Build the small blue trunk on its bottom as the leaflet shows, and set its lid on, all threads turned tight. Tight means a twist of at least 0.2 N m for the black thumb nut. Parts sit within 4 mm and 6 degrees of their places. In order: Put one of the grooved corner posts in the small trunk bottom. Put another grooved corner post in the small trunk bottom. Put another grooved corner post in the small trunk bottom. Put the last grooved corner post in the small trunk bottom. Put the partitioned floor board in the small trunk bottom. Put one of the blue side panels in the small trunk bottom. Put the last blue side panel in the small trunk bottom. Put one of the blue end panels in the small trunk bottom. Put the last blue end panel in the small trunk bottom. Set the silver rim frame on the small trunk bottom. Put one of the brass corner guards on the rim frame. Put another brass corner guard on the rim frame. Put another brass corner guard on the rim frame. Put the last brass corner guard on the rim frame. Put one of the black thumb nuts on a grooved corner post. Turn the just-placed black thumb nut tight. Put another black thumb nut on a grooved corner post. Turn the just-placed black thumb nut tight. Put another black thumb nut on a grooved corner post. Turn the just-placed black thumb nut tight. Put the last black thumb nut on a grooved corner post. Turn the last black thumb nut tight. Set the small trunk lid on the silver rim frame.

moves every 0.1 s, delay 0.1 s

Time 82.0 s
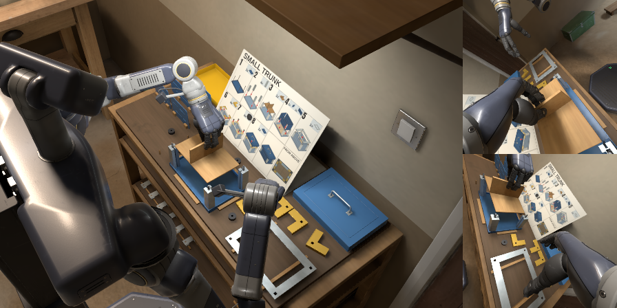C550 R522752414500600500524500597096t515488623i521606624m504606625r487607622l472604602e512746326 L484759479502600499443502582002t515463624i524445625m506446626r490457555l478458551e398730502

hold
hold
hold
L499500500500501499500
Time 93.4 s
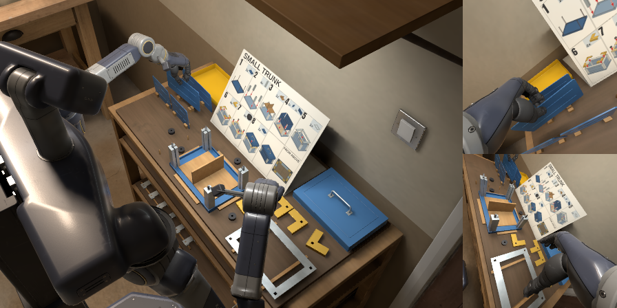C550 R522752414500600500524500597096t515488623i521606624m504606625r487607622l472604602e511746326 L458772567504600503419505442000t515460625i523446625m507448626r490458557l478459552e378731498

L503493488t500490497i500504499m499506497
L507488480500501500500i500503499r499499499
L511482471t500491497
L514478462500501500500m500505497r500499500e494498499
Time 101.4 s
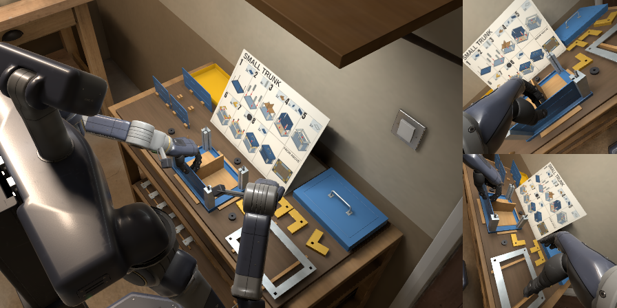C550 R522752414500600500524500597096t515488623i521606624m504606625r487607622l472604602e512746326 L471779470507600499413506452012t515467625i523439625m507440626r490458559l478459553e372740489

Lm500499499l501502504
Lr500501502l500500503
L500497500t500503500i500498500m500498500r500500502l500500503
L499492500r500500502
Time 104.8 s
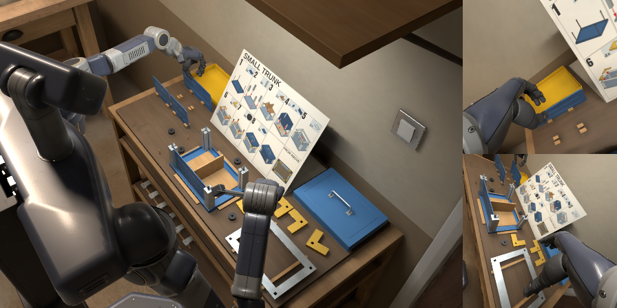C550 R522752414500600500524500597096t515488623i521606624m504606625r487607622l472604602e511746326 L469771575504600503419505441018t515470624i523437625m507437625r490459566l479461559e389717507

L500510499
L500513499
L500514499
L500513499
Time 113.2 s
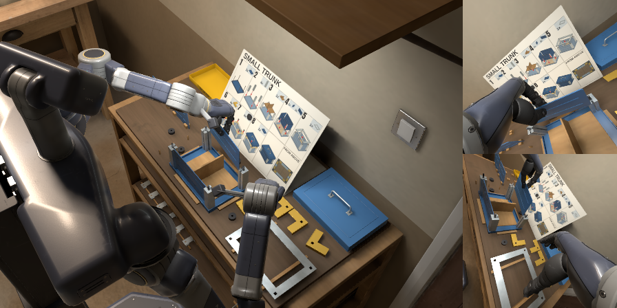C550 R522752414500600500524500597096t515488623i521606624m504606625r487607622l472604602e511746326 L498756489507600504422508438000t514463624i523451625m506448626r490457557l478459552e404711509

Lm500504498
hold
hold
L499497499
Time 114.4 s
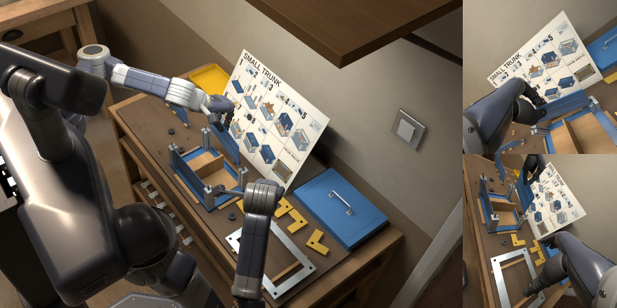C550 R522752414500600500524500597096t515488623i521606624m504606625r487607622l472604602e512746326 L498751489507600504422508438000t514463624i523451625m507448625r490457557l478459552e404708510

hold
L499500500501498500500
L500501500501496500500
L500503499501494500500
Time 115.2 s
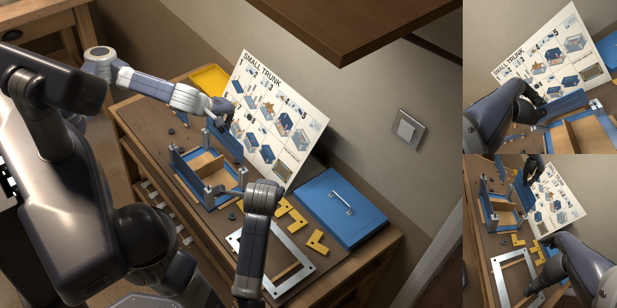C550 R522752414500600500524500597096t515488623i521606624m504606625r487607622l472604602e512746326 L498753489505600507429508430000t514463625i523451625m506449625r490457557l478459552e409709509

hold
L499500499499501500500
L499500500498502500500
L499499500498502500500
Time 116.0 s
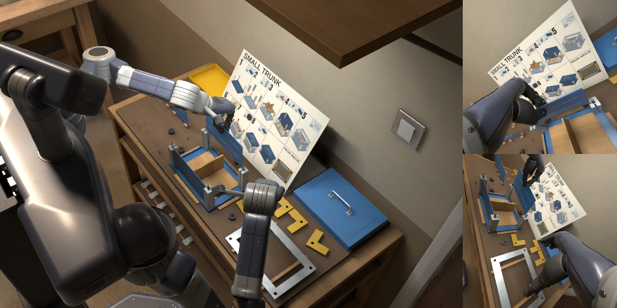C550 R522752414500600500524500597096t515488623i521606624m504606625r487607622l472604602e512746326 L498754489504600504427505432000t514463625i523451625m506449625r490457557l478459552e408709509

L499500499
L499502499
L499503499499500500500
L499504499
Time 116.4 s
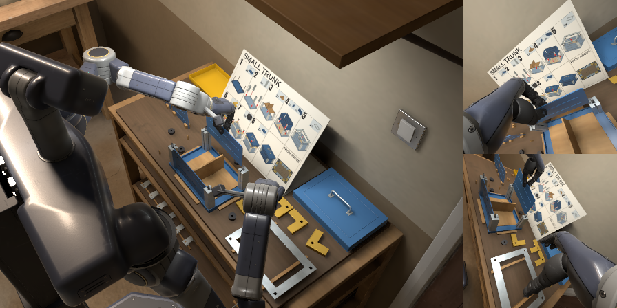C550 R522752414500600500524500597096t515488623i521606624m504606625r487607622l472604602e512746326 L498754489504600503427505432000t514463625i523451625m506449625r490457557l478459552e408710509

L499505500
L499504500
L499503499
hold
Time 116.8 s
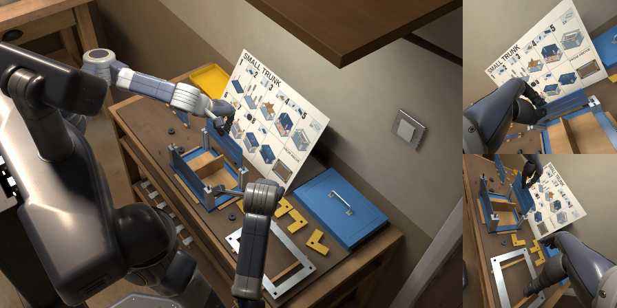C550 R522752414500600500524500597096t515488623i521606624m504606625r487607622l472604602e512746326 L498757489504600503427505432000t514463625i523451625m506449625r490457557l478459552e407711509

hold
hold
L499503500e500499500
L499509500e499501500
L499518499e499509498
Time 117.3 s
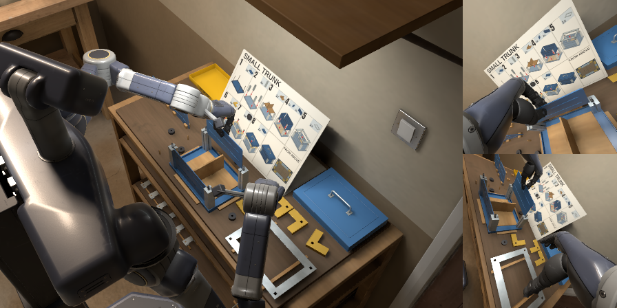C550 R522752414500600500524500597096t515488623i521606624m504606625r487607622l472604602e511746326 L498758489504600503427505432000t514463625i523451625m506449625r490457557l478459552e407711509

L499526499e498514497
L500528499500500499500e498515496
L499528500e497515496
L499524499e498514496
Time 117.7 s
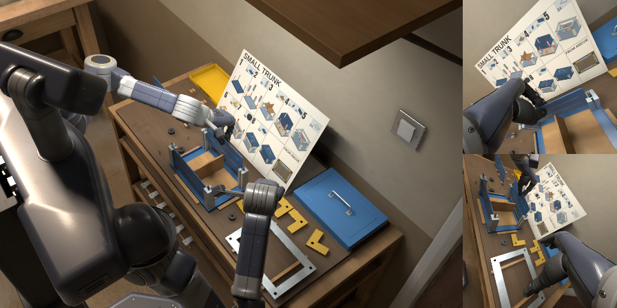C550 R522752414500600500524500597096t515488623i521606624m504606625r487607622l472604602e511746326 L498770489504600503427505432000t514463625i523451625m506449625r490457557l478459552e406718507

L499519499e500509497
L499514499
L499510499
L499506500
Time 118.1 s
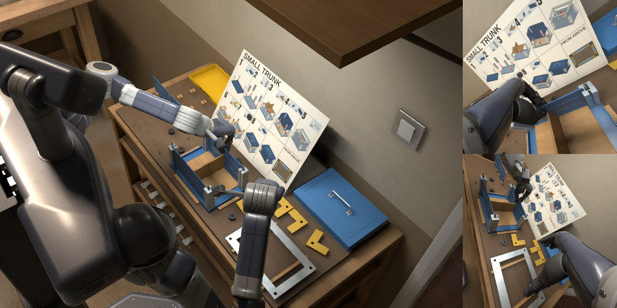C550 R522752414500600500524500597096t515488623i521606624m504606625r487607622l472604602e511746326 L498778489504600503427505432000t514463625i523451625m506449625r490457557l478459552e406721506

L499503500
hold
hold
L499498499501500500500
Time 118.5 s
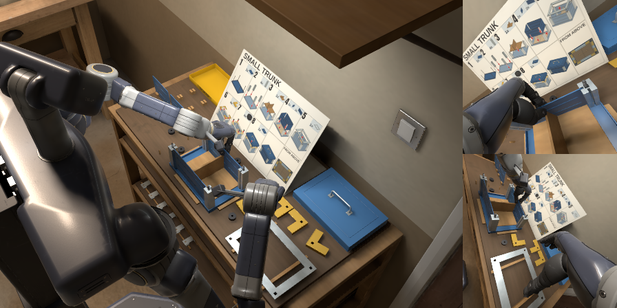C550 R522752414500600500524500597096t515488623i521606624m504606625r487607622l472604602e511746326 L498779489504600503427505432000t514463625i523451625m506449625r490457557l478459552e406722506

L499496499502500499500
L499494499503499499500
L499495499504499499500
L499499499502500500500
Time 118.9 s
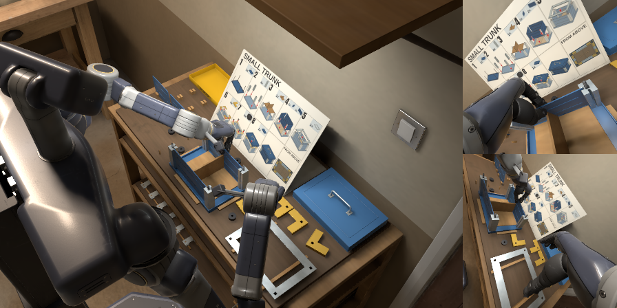C550 R522752414500600500524500597096t515488623i521606624m504606625r487607622l472604602e511746326 L498778489505600506428508431000t514463625i523451625m506449625r490457557l478459552e406722506

L499504499500500501500
L499504500499500502500
L500502500498500503500
hold
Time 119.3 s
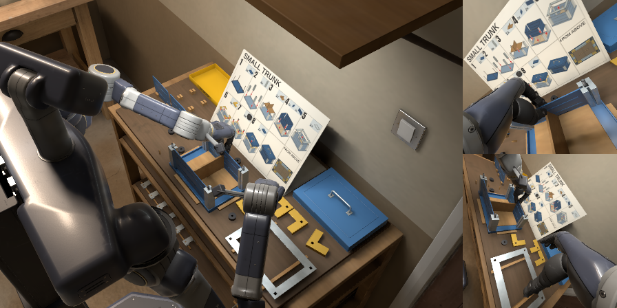C550 R522752414500600500524500597096t515488623i521606624m504606625r487607622l472604602e511746326 L498779489503600506428507431000t514463625i523451625m506449625r490457557l478459552e407722505

hold
hold
L499500499t501496499m500502499
Lt500499500m500501500
Lt500502500i500498501m500498500
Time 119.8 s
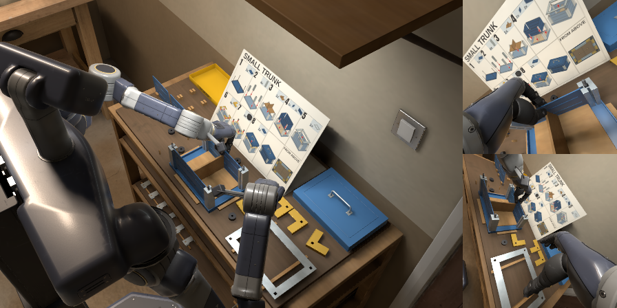C550 R522752414500600500524500597096t515488623i521606624m504606625r487607622l472604602e511746326 L498779489502600505428505431000t514464625i523451625m507449625r490457557l478459552e408722506

Lt500503500i500496501m500497500
Lt500503500i501492502m500495500
Lt501506499i501488501m500492500r500500502l500500502
Lt501503500i500488501r500502504l500501504
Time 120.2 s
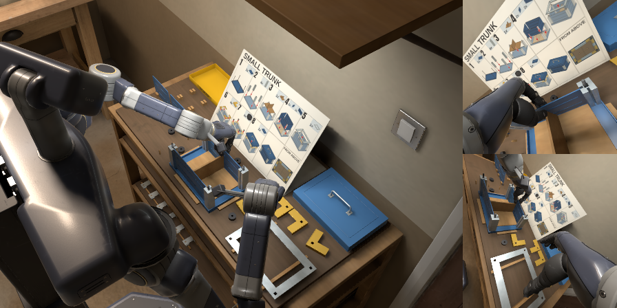C550 R522752414500600500524500597096t515488623i521606624m504606625r487607622l472604602e511746326 L498779489502600505428505431007t514468625i523447627m507444625r490457558l478459552e408722506

Lt501500500i501489500r500500504
Li500497499r500502506l501502504
Lt500498500
L499497499t500501500i500499499m500497500l501501503
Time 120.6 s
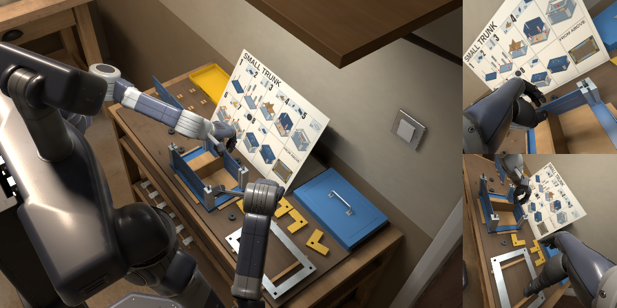C550 R522752414500600500524500597096t515488623i521606624m504606625r487607622l472604602e511746326 L498779489502600505428505431014t515468625i524439626m507439625r490460564l478461557e408722505

L499492500r500500502
L496486504
L491480510e490486506
L485479518500501500500e479482507
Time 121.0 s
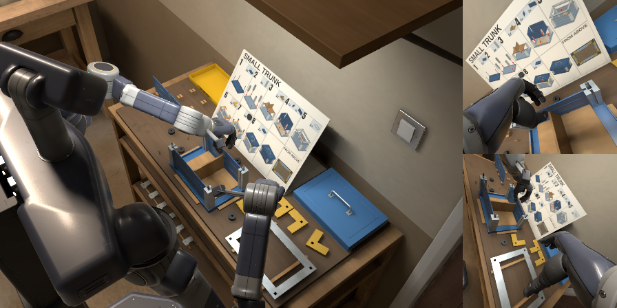C550 R522752414500600500524500597096t515488623i521606624m504606625r487607622l472604602e511746326 L496774491502600505428505431018t515469625i524437625m507437625r490460566l479461559e405718507

L478481527500503500500e466484505
L472484535500503500500e457486502
L468487539499503499500e453485498
L468490541499503499500e454484495
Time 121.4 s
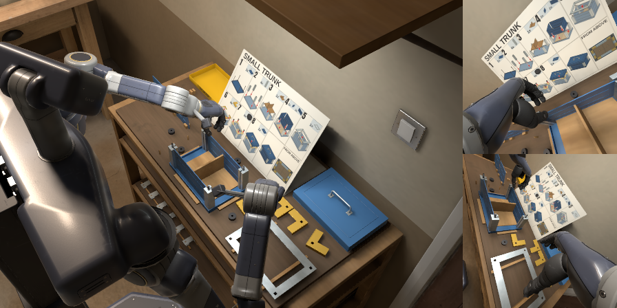C550 R522752414500600500524500597096t515488623i521606624m504606625r487607622l472604602e511746326 L485767506503600505425505434018t515469625i524437625m507437625r490460566l479461559e387711508

L467492541500503500500e458486492
L468495541500503500500e462488490
L468500541499502499500e468489489
L468505540499502500500e472492489
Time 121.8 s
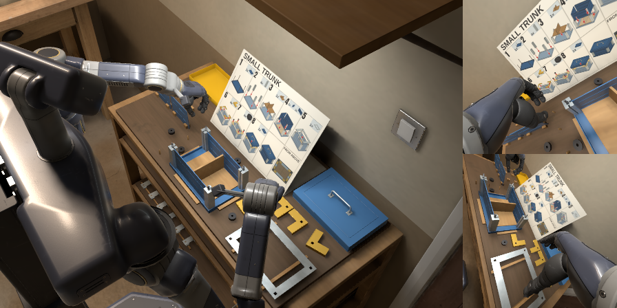C550 R522752414500600500524500597096t515488623i521606624m504606625r487607622l472604602e511746326 L471765525503600504422505438018t515469625i524437625m507437625r490460566l479461559e370706504

L468509539500503500500e479496490
L471511536500503499500e485498492
L475510531500502499500
L481507523500502500500
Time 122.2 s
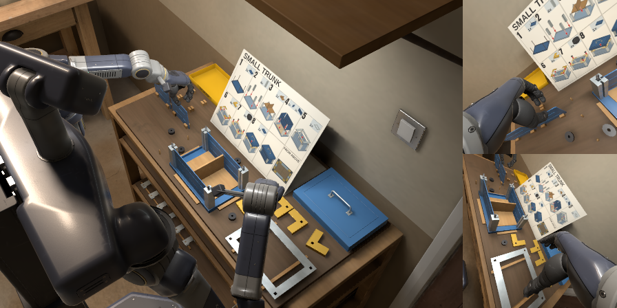C550 R522752414500600500524500597096t515488623i521606624m504606625r487607622l472604602e511746326 L458770541504600503420505440018t515469625i524437625m507437625r490460566l479461559e361705499

L489505513
L495502506
hold
hold
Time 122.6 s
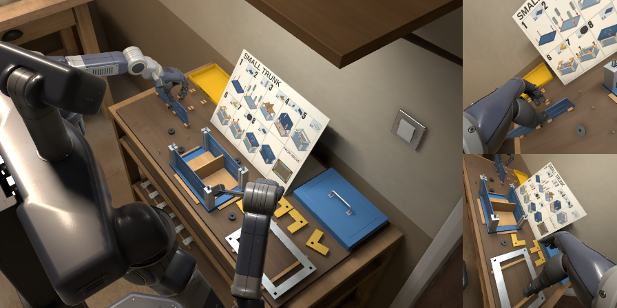C550 R522752414500600500524500597096t515488623i521606624m504606625r487607622l472604602e511746326 L455771545504600503419505441018t515469625i524437625m507437625r490460566l479461559e361705499

hold
hold
hold
L500499498
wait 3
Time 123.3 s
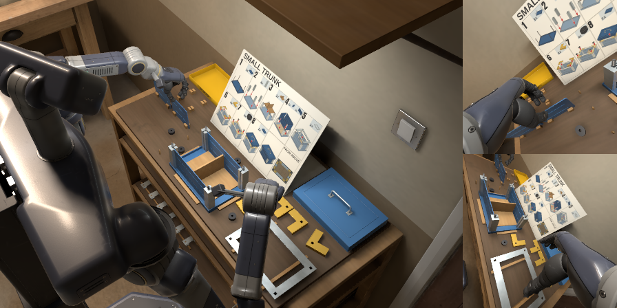C550 R522752414500600500524500597096t515488623i521606624m504606625r487607622l472604602e511746326 L455771545504600503419505441018t515469625i524437625m507437625r490460566l479461559e361705499

L500503499
L500506499
L500511499
L500514499
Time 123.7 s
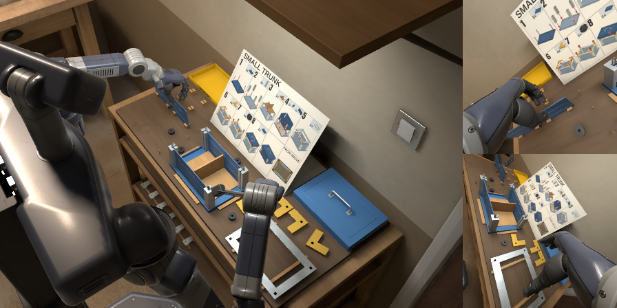C550 R522752414500600500524500597096t515488623i521606624m504606625r487607622l472604602e511746326 L455774545504600503419505441018t515469625i524437625m507437625r490460566l479461559e361707499

L500514499e504507501
L500513499e503505501
L500509500e501503500
L500505499
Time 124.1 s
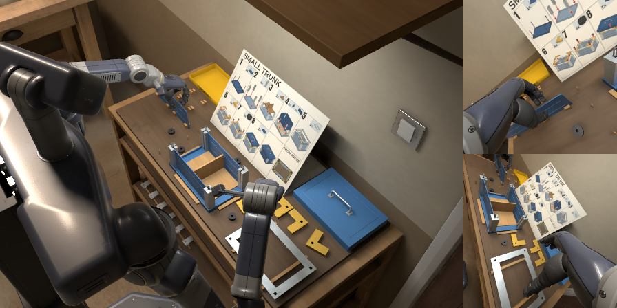C550 R522752414500600500524500597096t515488623i521606624m504606625r487607622l472604602e512746326 L455780545504600503419505441018t515469625i524437625m507437625r490460566l479461559e362710499

hold
L499500499
hold
Lt500493500i500505500m500505500
hold
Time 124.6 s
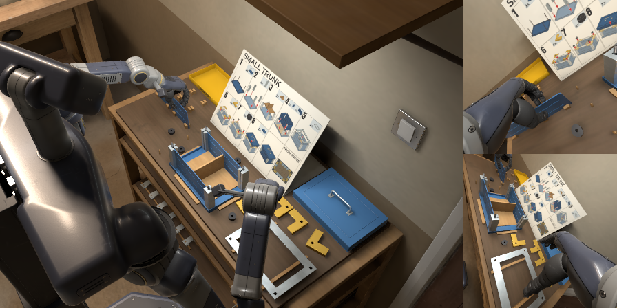C550 R522752414500600500524500597096t515488623i521606624m504606625r487607622l472604602e511746326 L455781545504600503419505441018t515469625i524437625m507437625r490460566l479461559e362710499

Li500505500m500505500
Lt500494500i500505500m500505500
Lt500495500i500505500m500505500
Lt500494500i500505500m500505500
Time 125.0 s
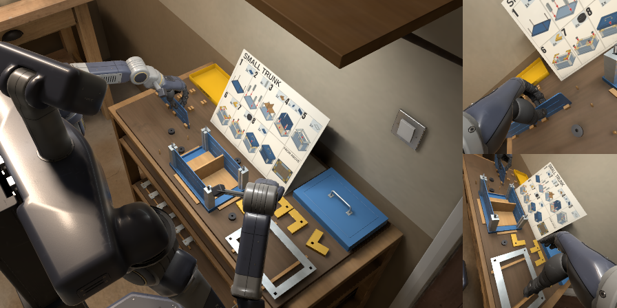C550 R522752414500600500524500597096t515488623i521606624m504606625r487607622l472604602e511746326 L455781545504600503419505441005t515462625i524442626m507442625r490460566l479461559e362710499

Li500506500m500505500
Lt500495498i499502499m500501499
L500497499t501490496i499503498m499503498r500500498l500500499
L500493499t502486494i498504497m499504497r500500497l501500497
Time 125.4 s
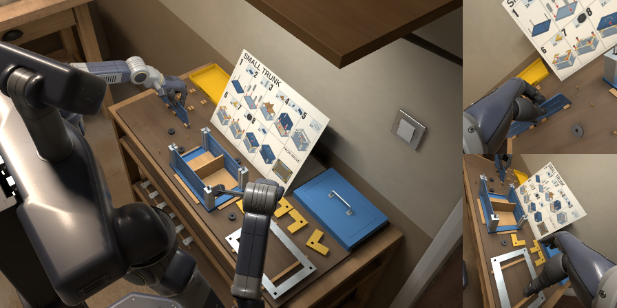C550 R522752414500600500524500597096t515488623i521606624m504606625r487607622l472604602e511746326 L455781545504600503419505441000t515460626i524446626m507446626r490460566l479461559e362710499

L500488499
L499484499t501488496i498506498m500506497r500500497
L499483498r500500497l501500498
L500484498l500500498
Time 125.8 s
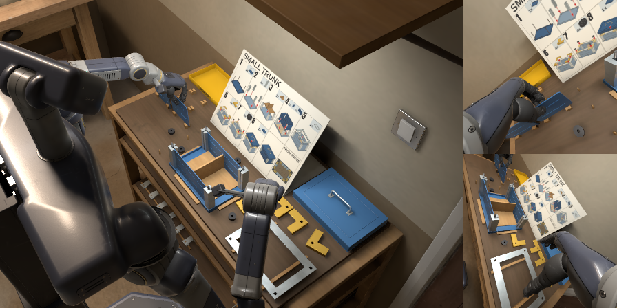C550 R522752414500600500524500597096t515488623i521606624m504606625r487607622l472604602e511746326 L455775546504600503419505441000t515458624i523445625m506446625r490460563l479461556e361707499

L500489499r500500497l500500498
Ll500500498
hold
Lr500499497l500499498
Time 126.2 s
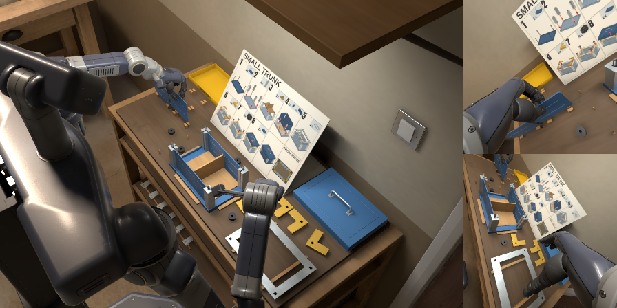C550 R522752414500600500524500597096t515488623i521606624m504606625r487607622l472604602e511746326 L455772546504600503419505441000t515458624i523445626m507446625r490460559l479461553e361706499

hold
L499497496501501500500t501490497i499506498m499505498
L499495491501503500500t501492497i500505498m499504498r500499499l500499499
L499490483500507500500e495492498
L500483473500511500500t501493497i499504498r499498499l500499499e491488496
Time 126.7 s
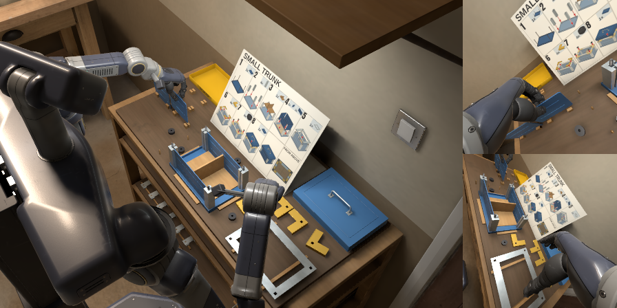C550 R522752414500600500524500597096t515488623i521606624m504606625r487607622l472604602e511746326 L455771543504600503417505444000t515458625i524446625m506445625r490459557l478459552e359704498

L499478463500515500500t501493498i499503499l500499500
L499474456499518500500m500503499r500499500
L501473453499520500500r500500501l501500501
L504475452500520501500t501493498e493490496
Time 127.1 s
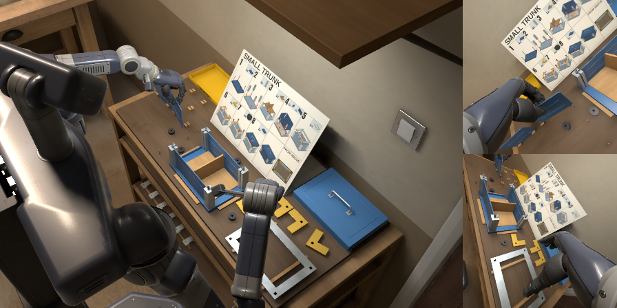C550 R522752414500600500524500597096t515488623i521606624m504606625r487607622l472604602e512746326 L455761526505600502406505466000t515459625i524445626m506445625r490457557l478458551e353700494

L509480453500521501500t501494498r500501501l501501501e502491502
L517486454499523500500e510499508
L525491455499524500500l500500501e521505515
L530496456499525500500r500500501e531506520
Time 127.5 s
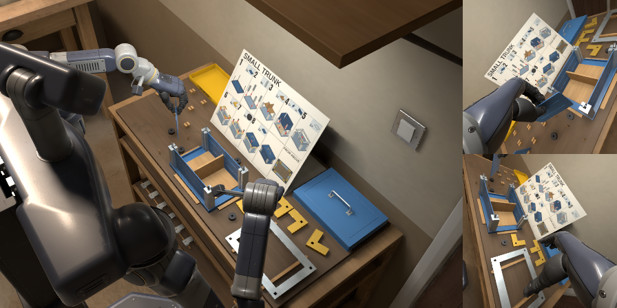C550 R522752414500600500524500597096t515488623i521606624m504606625r487607622l472604602e511746326 L461753506505600501400505499000t515459625i524445626m506445626r490458558l479459552e357699498

L533499457499525500500l500500501e538506522
L534500457500525500500e542509521
L534499456500525499500e547508519
L533499456499525499500e550507516
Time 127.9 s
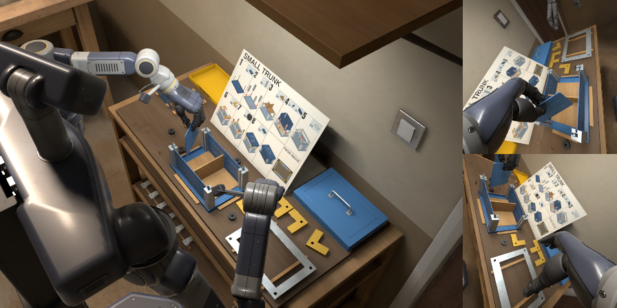C550 R522752414500600500524500597096t515488623i521606624m504606625r487607622l472604602e512746326 L474753489504600499405504532000t515459625i524445626m506445626r490458559l478459553e371701505

L533499457500525499500e553508512
L534499457500525499500e556508508
L531499460500523499500e555507503
L526499466499519499500e547506499
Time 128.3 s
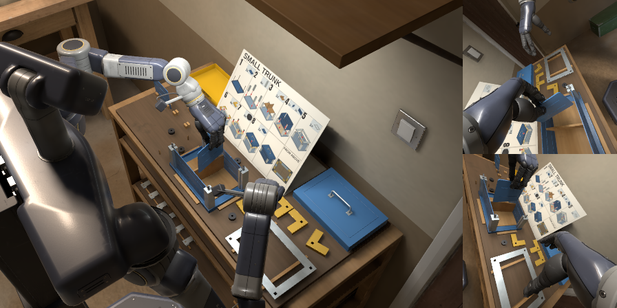C550 R522752414500600500524500597096t515488623i521606624m504606625r487607622l472604602e512746326 L491753468504600497428505569000t515459625i524445626m506445626r490458559l478459553e401704510

L519499474499514499500
L511499484500509499500
L505499492500505499500
hold
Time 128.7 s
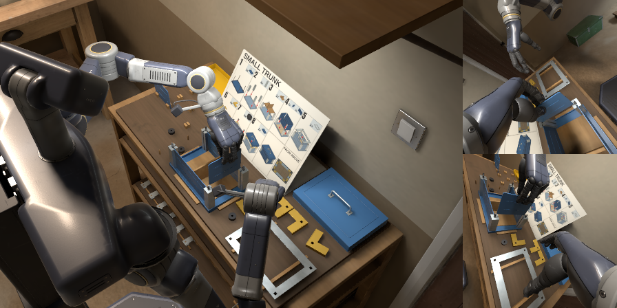C550 R522752414500600500524500597096t515488623i521606624m504606625r487607622l472604602e511746326 L499753458504600496443506582000t515459625i524445626m506445626r490458559l478459553e412706509

hold
hold
hold
hold
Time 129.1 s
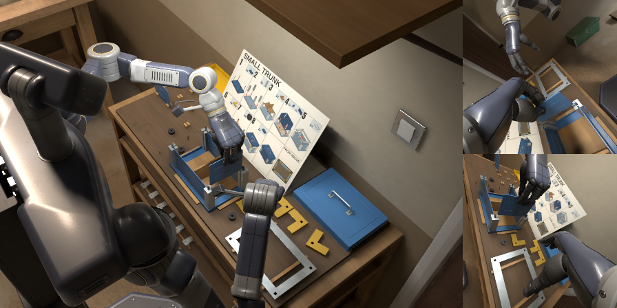C550 R522752414500600500524500597096t515488623i521606624m504606625r487607622l472604602e511746326 L499753458504600495444506582000t515459625i524445626m506445626r490458559l478459553e412706509

hold
L498500500
L498500501
hold
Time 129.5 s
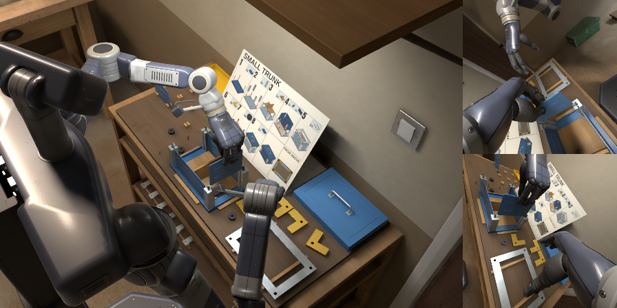C550 R522752414500600500524500597096t515488623i521606624m504606625r487607622l472604602e511746326 L499753458504600495444506582000t515459625i524445626m506445626r490458559l478459553e412706509

hold
hold
L499500499501499500500
L499501499501499499500
L499502499501499499500
